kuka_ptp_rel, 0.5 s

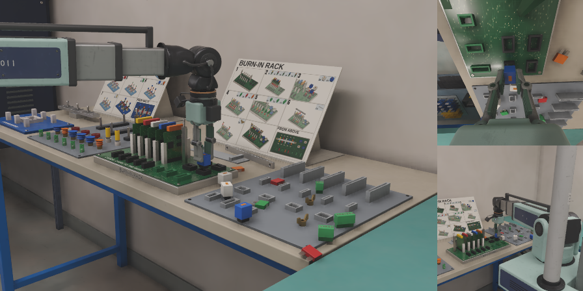R joints 19 88 76 80 1 -88 -109, 635 -200 66, 1 1 -100, 100 0 1, 21. Torso joints 679. Base. Camera -149 -1077 390, 67 70 -25, 73 -69 0

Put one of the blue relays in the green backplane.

PTP_REL {A1 0.15, A2 -1.67, A3 0.5, A4 0.4, A5 0.30, A6 1.75, A7 -0.20}
GRIP(0.0)
